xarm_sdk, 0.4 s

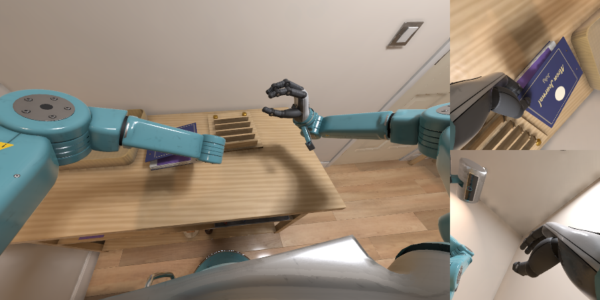R 468 -205 308, 11 99 9, 1 -9 100, 31, tips 15 24 125, 21 70 125, 4 70 126. L 550 25 104, 97 7 -24, 25 -23 94, 0, tips 21 -55 116, 21 -67 127, 4 -69 126. Base. Head -11 52. Camera 145 -15 548, 61 -12 -79, -20 -98 0
right.set_servo_cartesian([468.0, -204.8, 307.9, 85.1, -1.1, 173.9])
right.set_gripper_position(277)
right.move_thumb(15.1, 23.7, 124.6)
right.move_index(20.9, 69.9, 125.2)
right.move_middle(3.9, 70.1, 125.5)
left.set_servo_cartesian([549.8, 24.6, 104.3, 104.2, -13.6, 90.8])
left.set_gripper_position(0)
left.move_thumb(20.8, -55.3, 116.1)
left.move_index(20.7, -66.6, 127.4)
left.move_middle(4.1, -69.0, 125.6)
base.move(0.0, 0.0, 0.0)
head.move(-11.4, 51.8)

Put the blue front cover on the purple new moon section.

right.set_servo_cartesian([467.9, -204.8, 307.8, 85.1, -1.1, 174.0])
right.move_thumb(15.0, 23.9, 124.6)
right.move_index(20.9, 69.9, 125.1)
right.move_middle(3.9, 70.2, 125.5)
left.set_servo_cartesian([548.2, 25.0, 85.9, 104.2, -13.7, 90.7])
left.move_thumb(21.3, -70.5, 105.4)
left.move_index(20.4, -51.5, 123.4)
left.move_middle(4.1, -68.8, 125.0)
